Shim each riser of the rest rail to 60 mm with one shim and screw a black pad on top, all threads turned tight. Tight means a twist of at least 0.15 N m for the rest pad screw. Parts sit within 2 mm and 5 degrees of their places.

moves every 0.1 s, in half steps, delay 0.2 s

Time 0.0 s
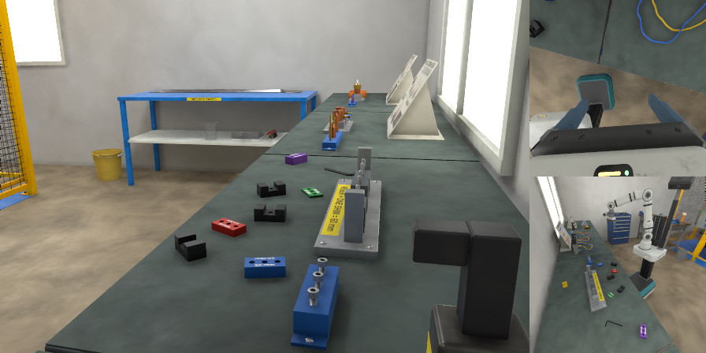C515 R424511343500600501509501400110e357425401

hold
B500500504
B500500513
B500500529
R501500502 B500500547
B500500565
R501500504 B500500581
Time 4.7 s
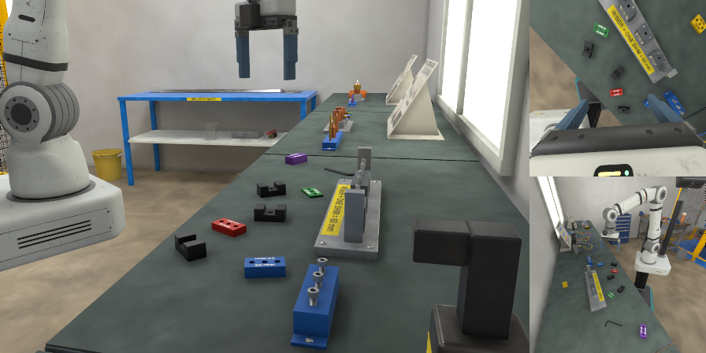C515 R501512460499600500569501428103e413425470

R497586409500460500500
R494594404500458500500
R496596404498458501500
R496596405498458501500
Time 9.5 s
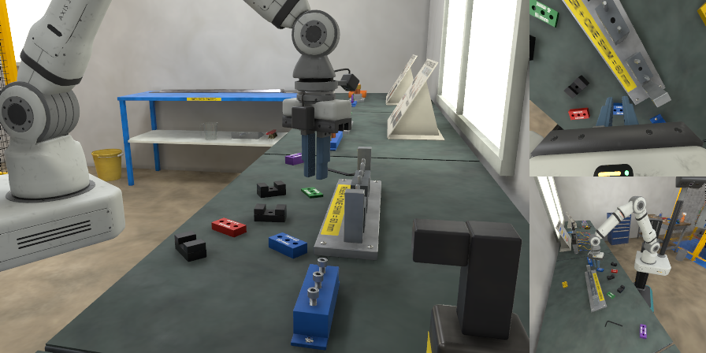C515 R521552441499600500572500431012e447440459

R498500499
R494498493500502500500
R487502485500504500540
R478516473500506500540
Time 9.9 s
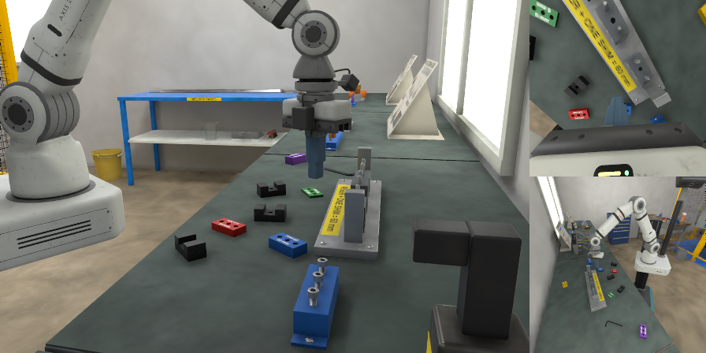C515 R521552441500600500572500431000e447440459

R474528466500506500540
R474530466500506500540
R477526471500506500540
R478526475500506500540
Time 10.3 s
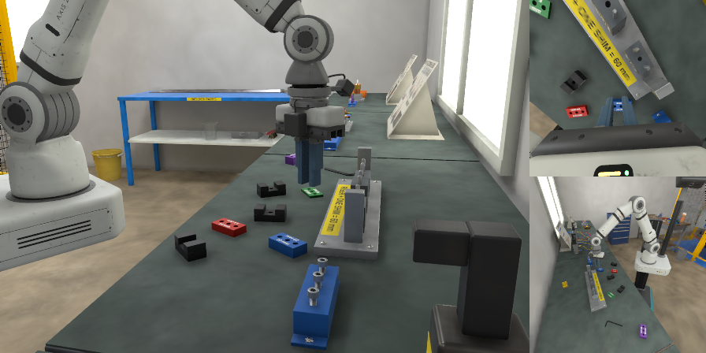C515 R517555437499600500570500428019e446440457

R478532473500506500539
R472540466500506500500
R472544466500506500500
R480540474
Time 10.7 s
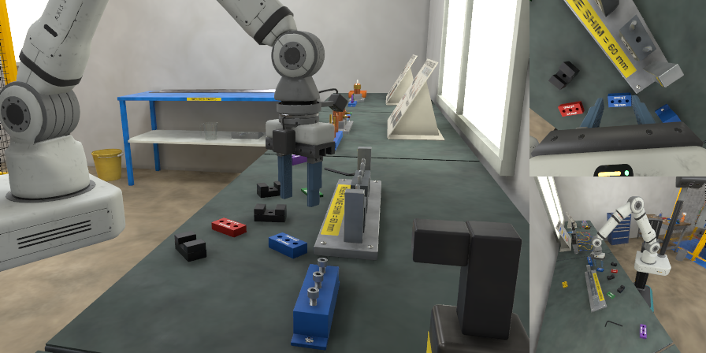C515 R513561431500600500567500425055e446441454

R490528488500504500500
R496514495
hold
hold
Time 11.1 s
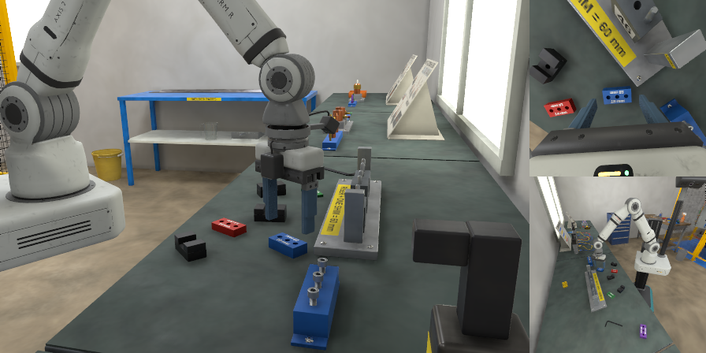C515 R509569426500600500564501423076e448443450

hold
hold
R498514501498498501500
R496530501
R496540501
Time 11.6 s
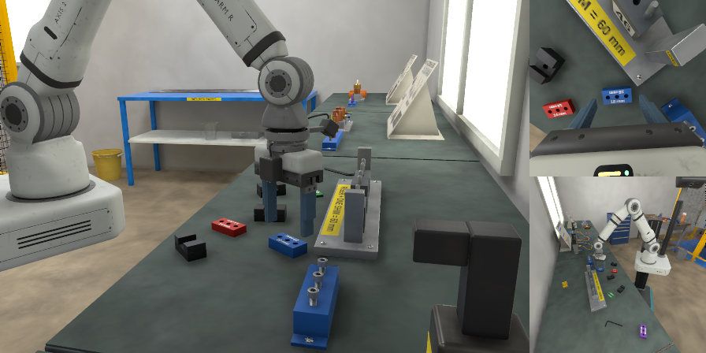C515 R508569426500600500564500423076e448443450

R498536501
R500526500
R500518500500500500473
R500510500
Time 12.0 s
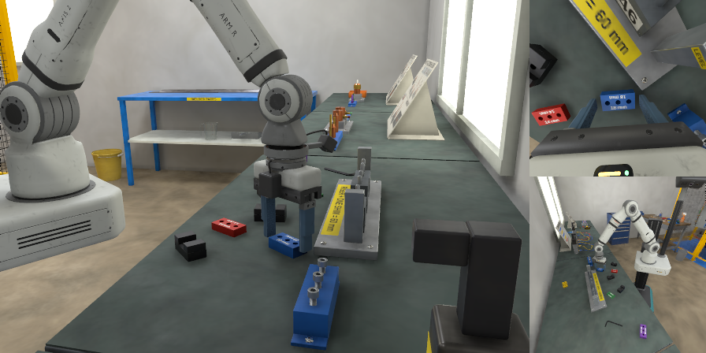C515 R508577426499600500564500423076e452446449

hold
hold
R500500500
hold
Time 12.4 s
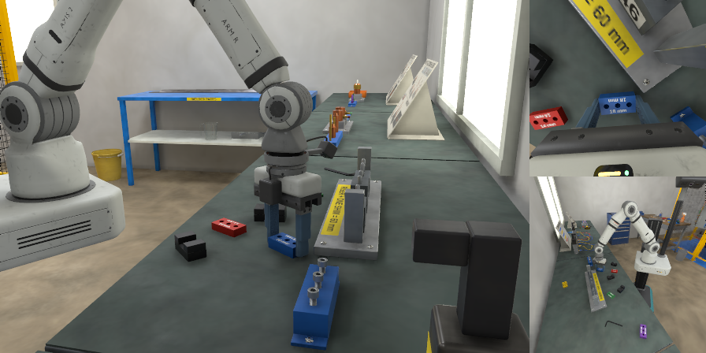C515 R508578426499600500564500423060e453447448

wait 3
R500484500
R502464501
R507436509499504498500
R512416520499508498500
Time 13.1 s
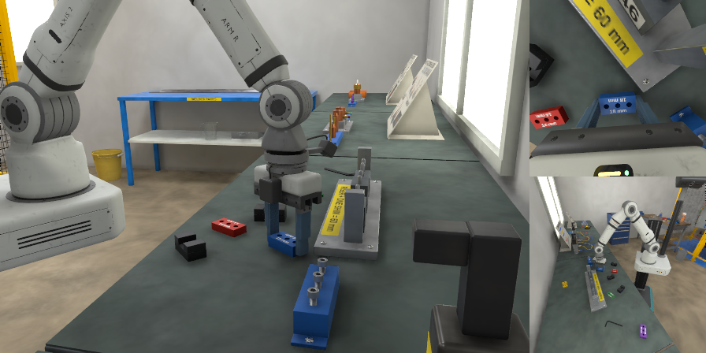C515 R508577426499600500564500423060e453447448

R523410537500516500500
R535414552501522502500
R550430573500532500500
R560446587500538500500
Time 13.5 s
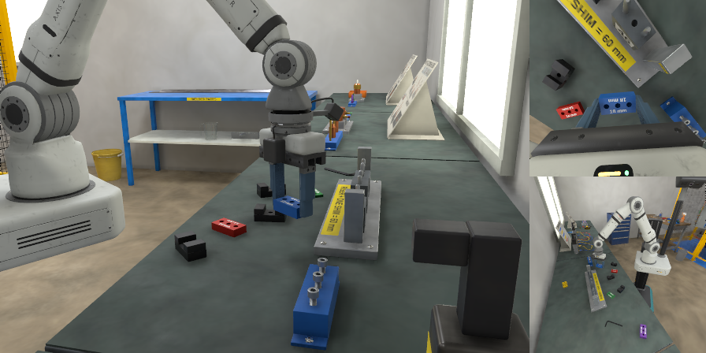C515 R511561431500600499558500419060e446441453

R565464598500542500500
R570474601502542499500
R570478603502544499500
R570476603501544498500
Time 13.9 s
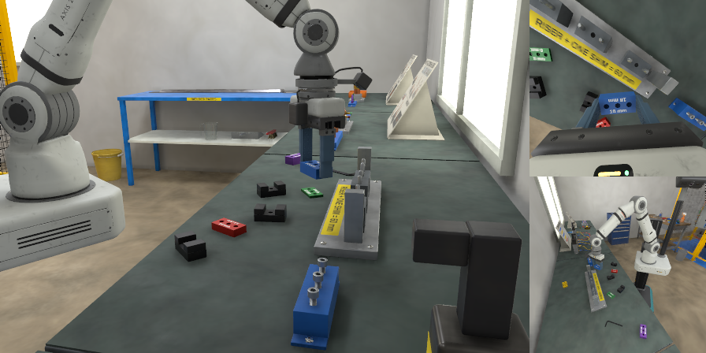C515 R523551449499600499535499406060e447440461

R570478603501544498500
R570480601502544499500
R567488600502542499500
R564498594500540500500
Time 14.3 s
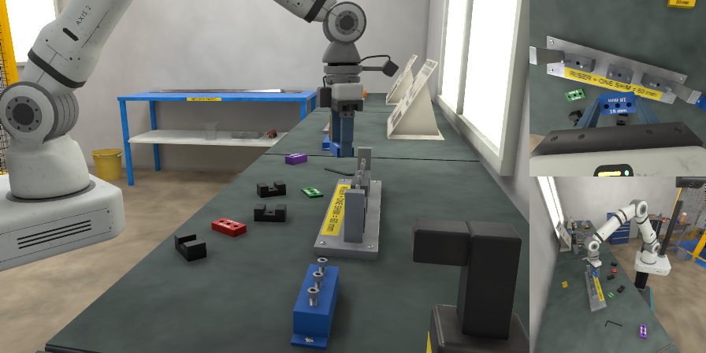C515 R538547469499600499505500400060e454444470

R553514577499534498500
R538526556501524498500
R521534530502514499500
R510530514
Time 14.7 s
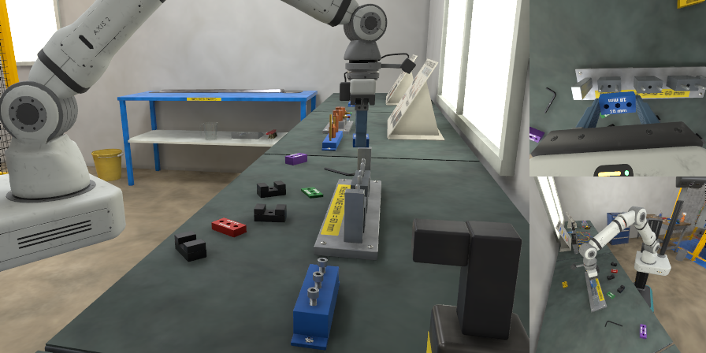C515 R550548486499600499479499402060e463453478

R503520503500502500500
hold
hold
hold
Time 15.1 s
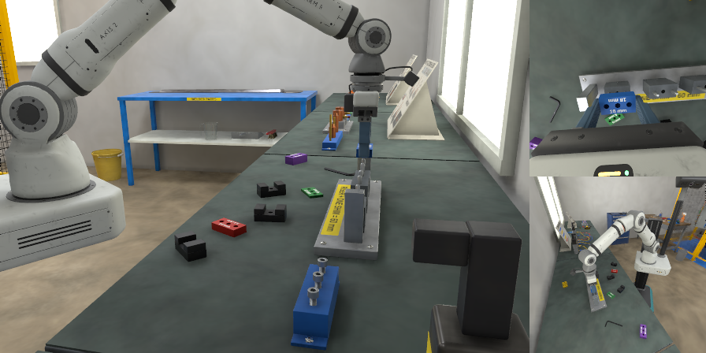C515 R552554489499600500475500403060e467458480

hold
R496504501500502500500
R495512504
R497518503
R498522501
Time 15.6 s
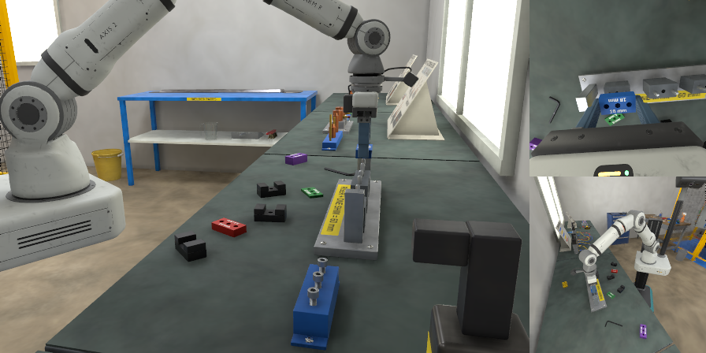C515 R552554489499600500475500403060e467457480

R499524498
R500528500
R500528500
R500526500
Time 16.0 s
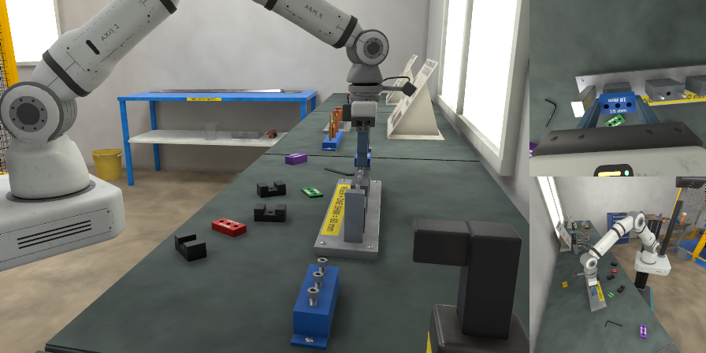C515 R551559489499600500474499403060e468459480

R500518500
R500510500500500500511
hold
R498502501
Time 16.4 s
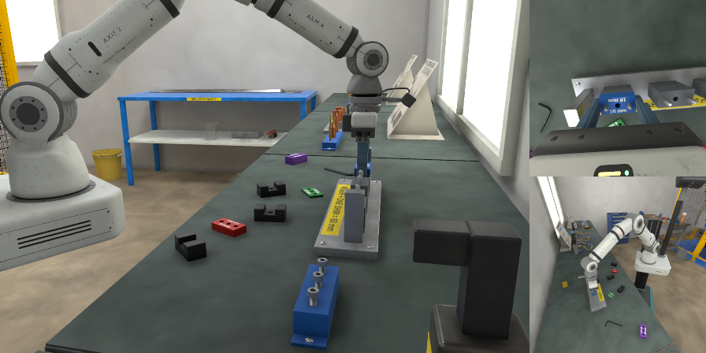C515 R551564489499600500474499403060e470461480

hold
hold
hold
hold
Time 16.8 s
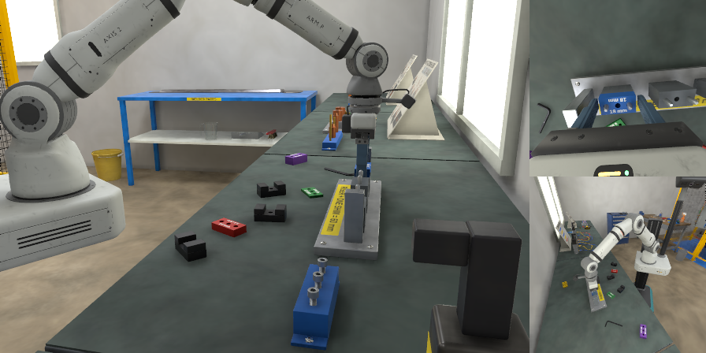C515 R551565489499600500474499403071e470461481

hold
R500480500
R500458500
R498430501
R494418502500498500500
R485426506500492500500
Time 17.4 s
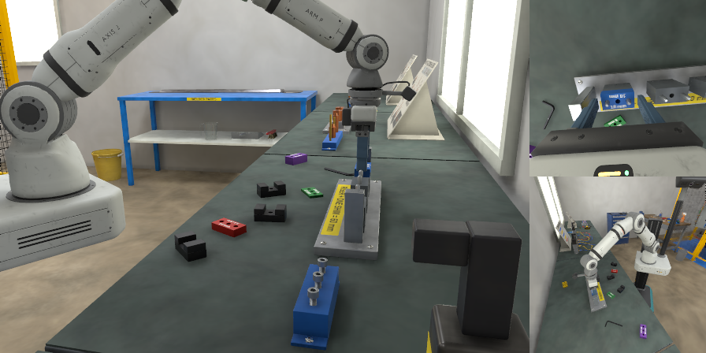C515 R551559489499600500474499403071e469460480

R474452509501486502505
R459494518501476502500
R446528523500468500500
R430562532500460500500
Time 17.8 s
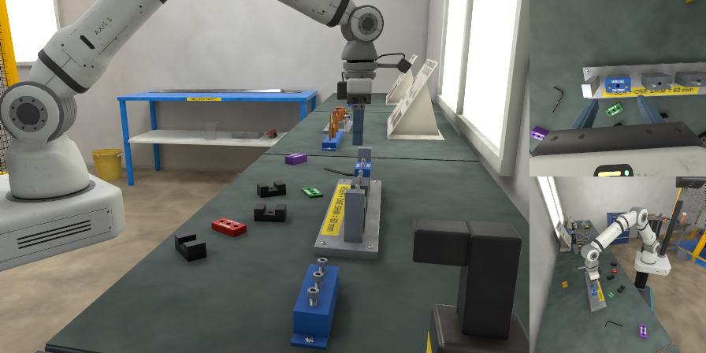C515 R548547491499600500481500402073e463453480

R422582534500456500500
R424590534501456502500
R433584529502462501500
R452566522502474499500
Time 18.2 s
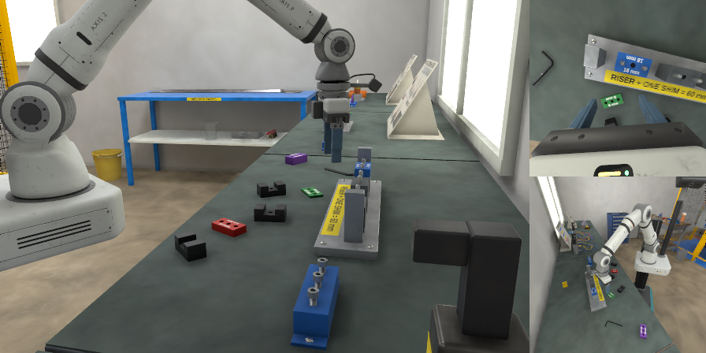C515 R534560497499600500509500400076e459449483

R472546512500484500500
R489524505
hold
R500500500
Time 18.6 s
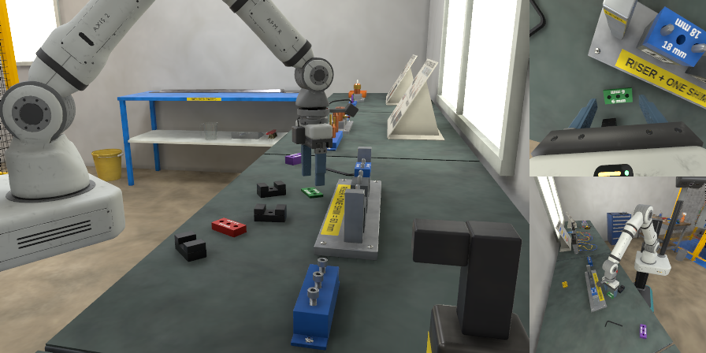C515 R526571501499600500525500403076e459450486

hold
hold
R499514498502500499500
R497530497501500498500
R497534497
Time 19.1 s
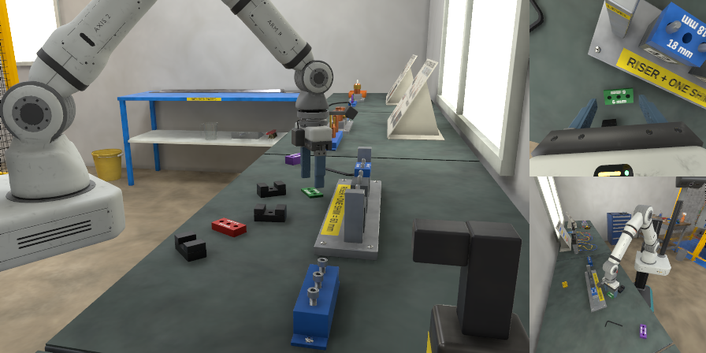C515 R525572501499600500526500403076e459450487

R499526498500500500473
R500514500
hold
R500502500
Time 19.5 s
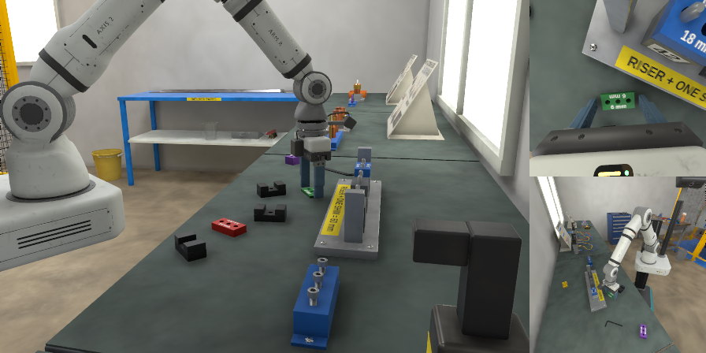C515 R525578501499600501526501403076e461452487

hold
hold
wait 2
R499486498
R499468498
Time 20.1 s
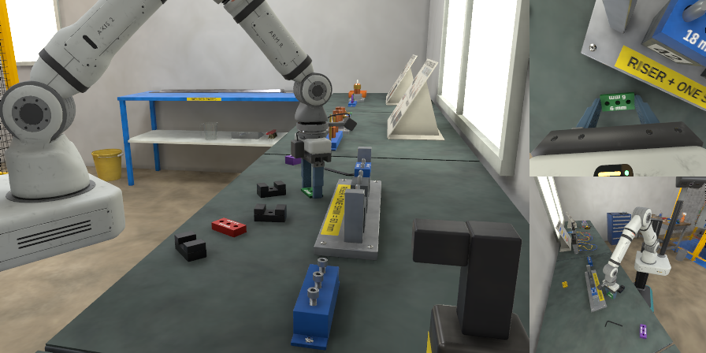C515 R525579501499600501526501403059e462453487

R501440496500502500500
R504420491500504500500
R514412475500510500500
R524414458500518500500
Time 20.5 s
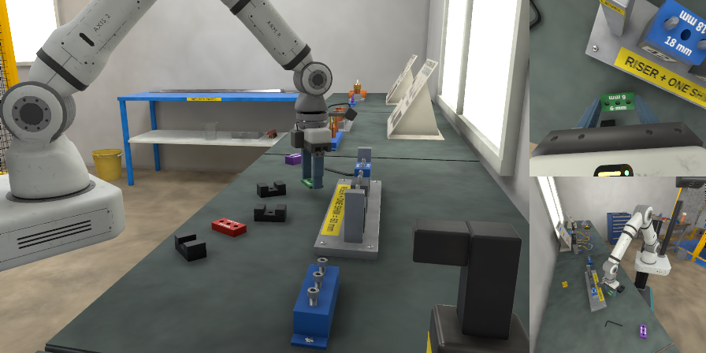C515 R525571500499600501525501403059e459450486

R536426436500526500500
R546438421498532501500
R551450409498538501500
R555458406498540501500
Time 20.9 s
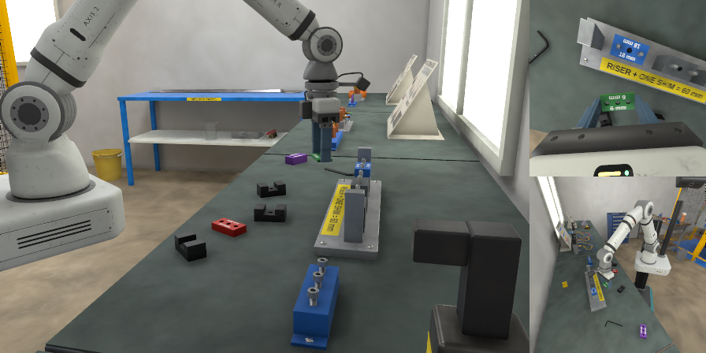C515 R530555491499600501511501401059e454445481

R550468411500538500500
R545482423500532500500
R534504443498524501500
R522524461498518501500
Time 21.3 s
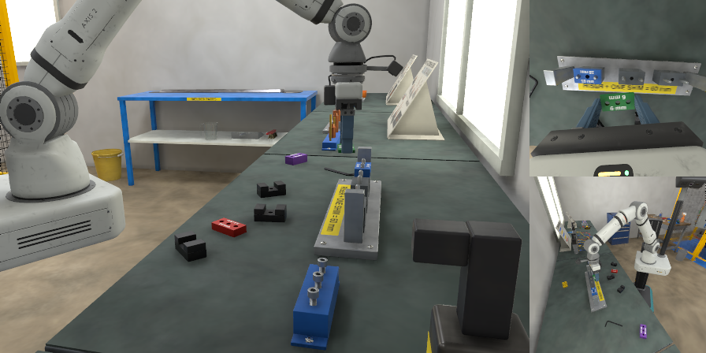C515 R541547473499600501485501401059e457447473

R512534478
R506530490499504498500
R501518498
hold
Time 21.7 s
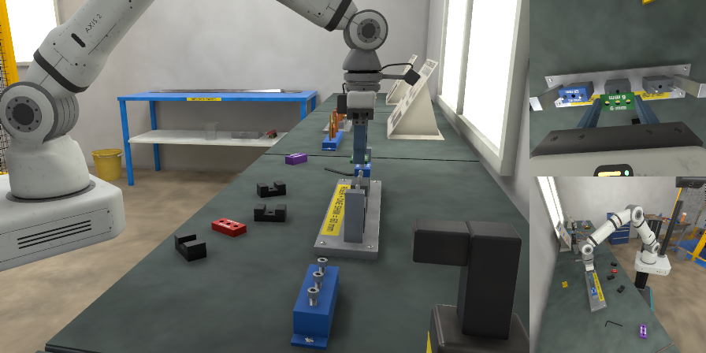C515 R545552465499600500475500403059e462451469

hold
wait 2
R500506500
R500514500502500501500
R500522500
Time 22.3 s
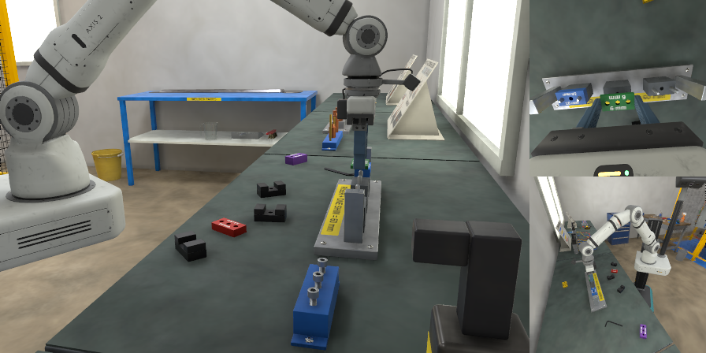C515 R545553465499600500474500403059e463452469

R502524499
R500526500
R500528500
R500520500
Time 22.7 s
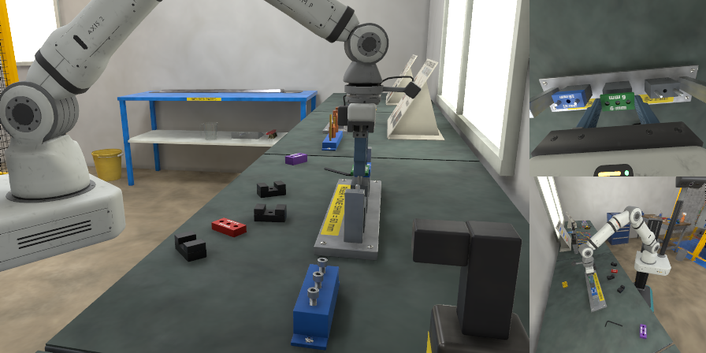C515 R545557465499600501474501403059e464454468

R500510500500500500512
R500502500
hold
hold
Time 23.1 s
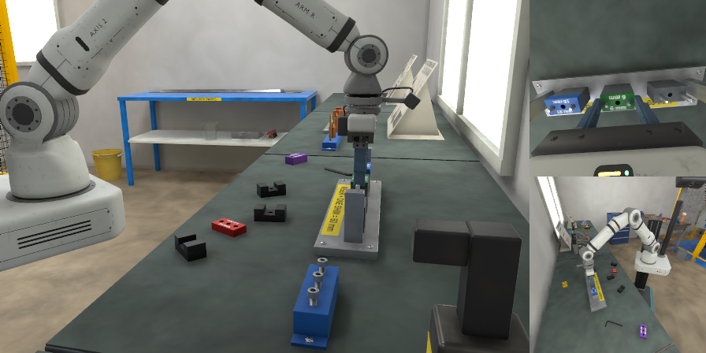C515 R545561465498600501474501403059e466455468

hold
hold
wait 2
R500484500
R500466500
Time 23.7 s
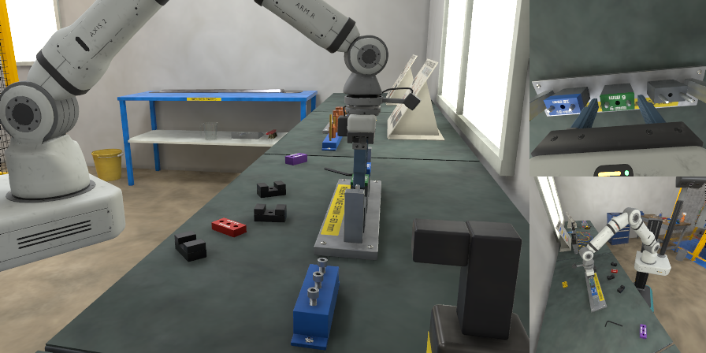C515 R545562465498600501474501403071e466455468

R498438499
R491420498500498500500
R480418495500492500500
R469430492500484500505
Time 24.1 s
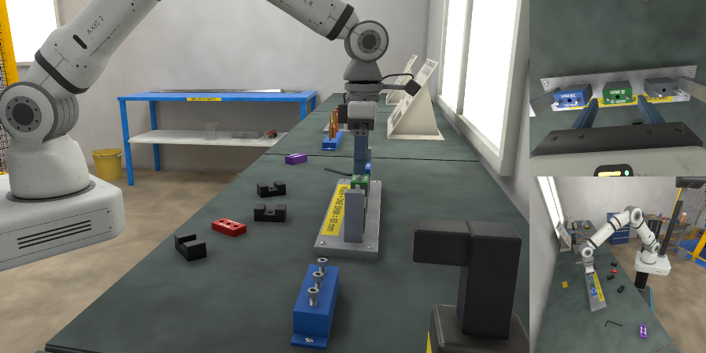C515 R545555465499600501474501403071e464453468

R453456486500476500500
R439482482500470500500
R419512477500462500500
R405534473500454500500
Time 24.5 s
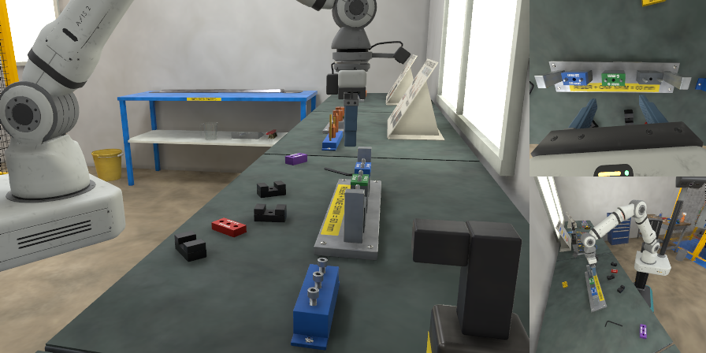C515 R538541463499600501487501401076e455445468

R396548471498448501500
R394552470498446501500
R392554472500448500500
R392556470500448500500
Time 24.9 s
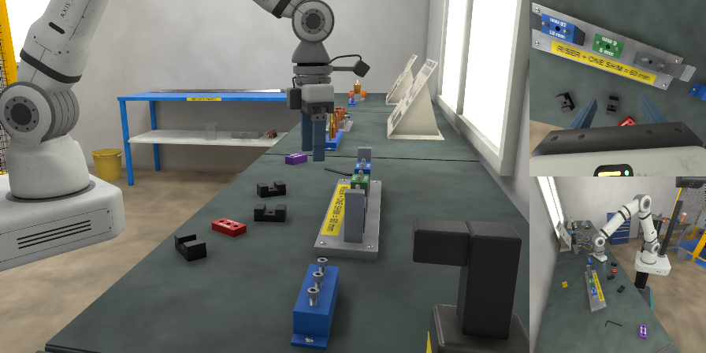C515 R521547459499600501514501401076e444437467

R394556470500448500500
R396556471499448502500
R406552476499454502500
R421548478498460501500
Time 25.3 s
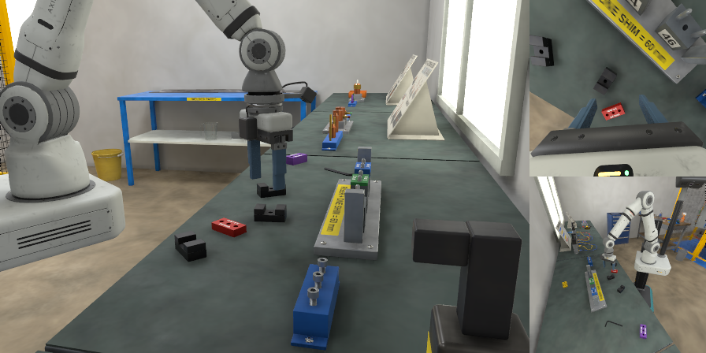C515 R497559453500600501553500415076e435433464

R446540484500472500500
R468532490500484500500
R487518497
hold
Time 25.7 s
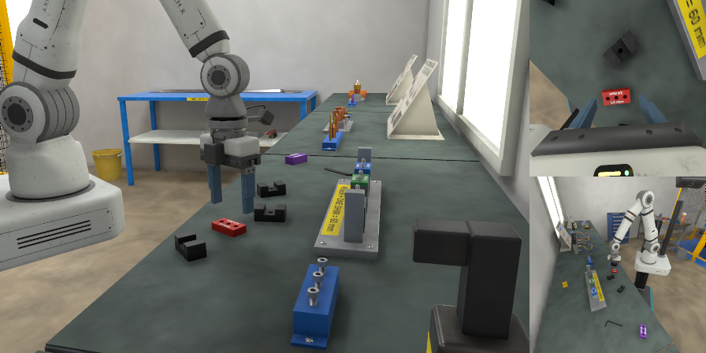C515 R484568449500600500571500430076e433432462

hold
hold
hold
R499514498
R497526497501498502500
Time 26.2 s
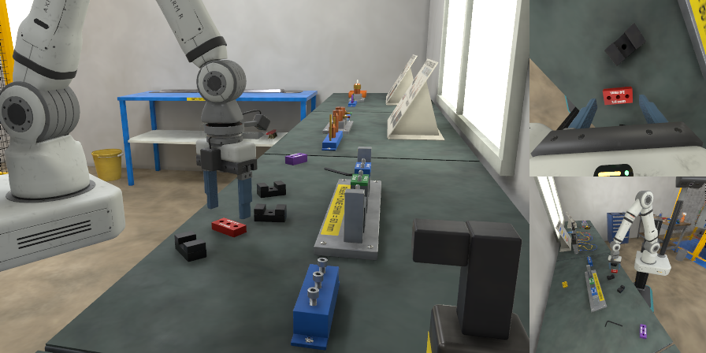C515 R482570449500600500573500431076e433432461

R497534497
R500532500500500500500
R498526501
R500518500500500500473
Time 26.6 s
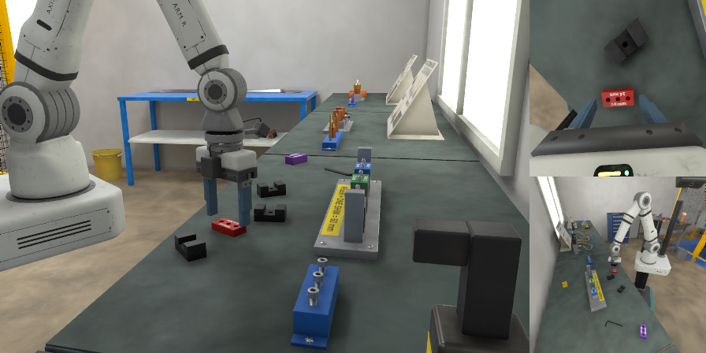C515 R482574448499600500573501432076e437434460

R500508500
R500504500
hold
hold
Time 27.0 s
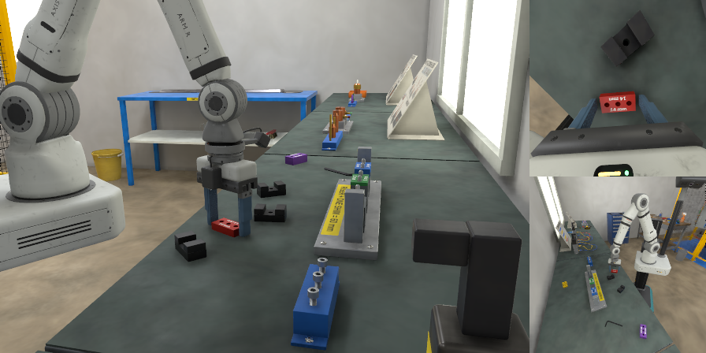C515 R482578448499600500573501432071e441436459

hold
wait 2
R504484499500502500500
R512466499500506500500
R534446497499520498500
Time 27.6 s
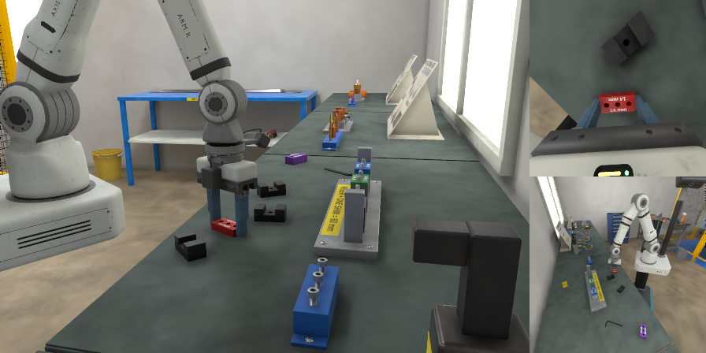C515 R481578448499600500573501432060e441436459

R560436493499532498500
R586432488500546500500
R604436487500556500500
R613440487500560500500
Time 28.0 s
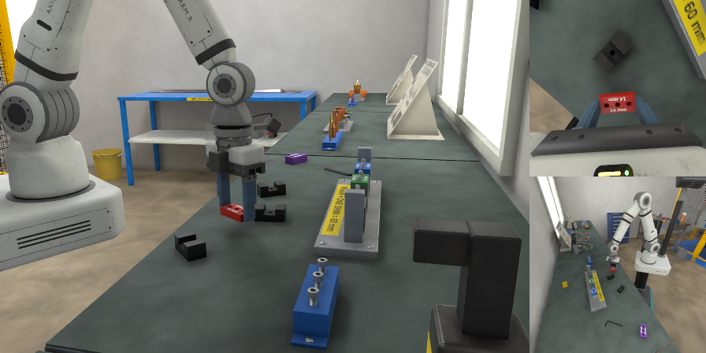C515 R488569448500600500564500423060e436434461

R615444487500562500500
R615444487500562500500
R612446485499562498500
R606454487499558498500
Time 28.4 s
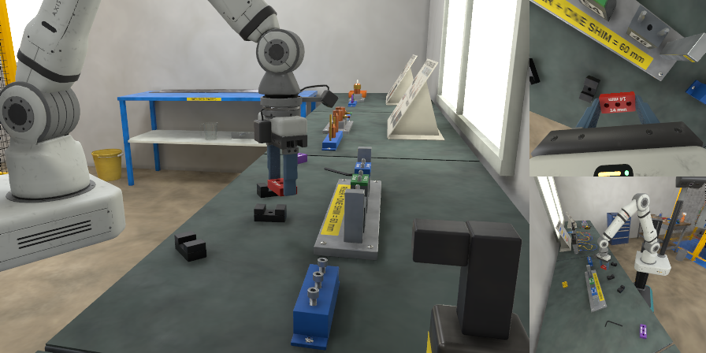C515 R509557445499600500529501404060e442437460

R596468488499552498500
R576492491502542499500
R555512495502530499500
R530528496500516500500
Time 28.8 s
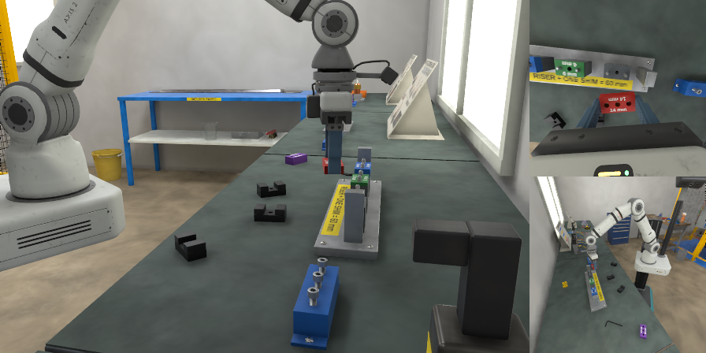C515 R531548442499600500489500401060e452444459

R516530498499508498500
R504520499
R500506500
hold
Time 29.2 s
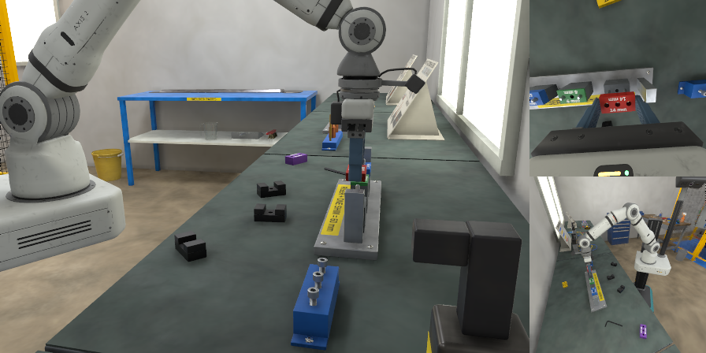C515 R539553441499600501475500403060e459450458

hold
hold
R500504500
R498510501501500502500
R498518501
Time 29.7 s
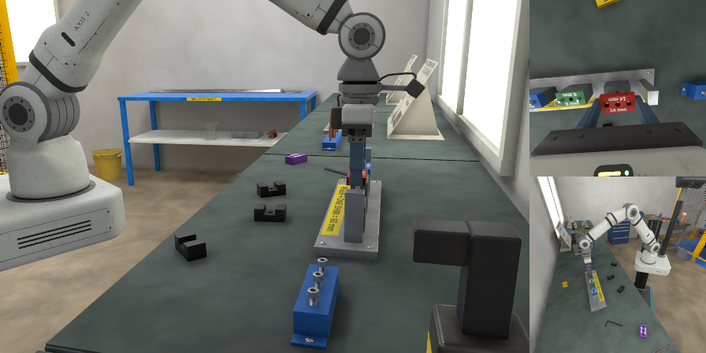C515 R539554441499600501474501403060e459450458

R500520500
R500524500
R500524500
R500524500
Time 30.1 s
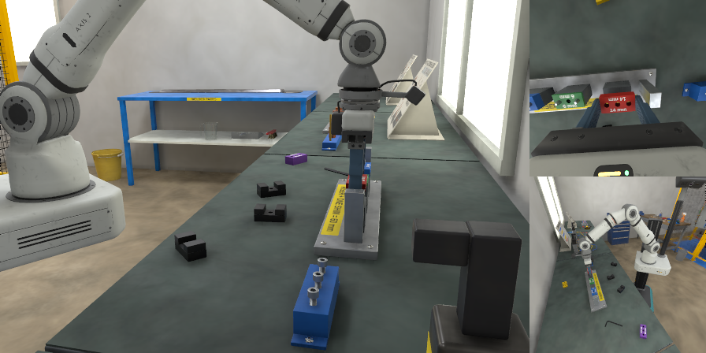C515 R539556441498600501474501403060e461451457

R500520500
R498516501
R498510501500500500511
R500504500
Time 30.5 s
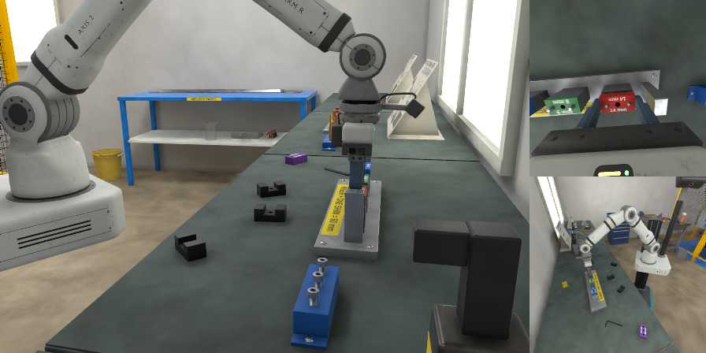C515 R539562441498600501474501403060e462453457

hold
hold
hold
hold
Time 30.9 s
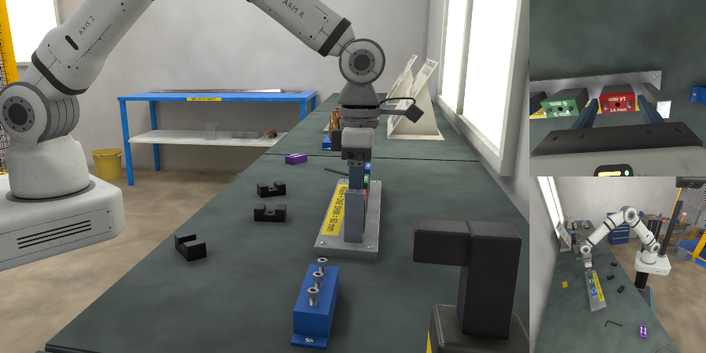C515 R539563441498600501474501403071e463454457

R500484500
R498466501
R498438501
R494422502500502500500
R489420505500512500500
